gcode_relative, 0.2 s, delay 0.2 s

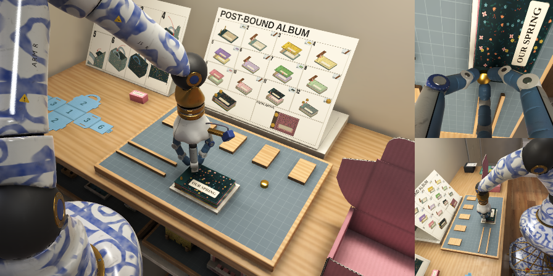R 461 10 69, 2 0 -100, -92 39 -2, 15, tips 0 -15 147, 14 6 146, -12 9 146. Base. Camera -47 -367 658, 65 43 -63, 55 -83 0

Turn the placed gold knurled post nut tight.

G91 G1 X-2.1 Y-1.1 Z0.9 A-0.1 B0.3 C0.6 S0.2
M100 (thumb) 0.0 -2.2 1.5
M100 (index) 3.2 1.1 1.0
M100 (middle) -2.9 0.6 1.3
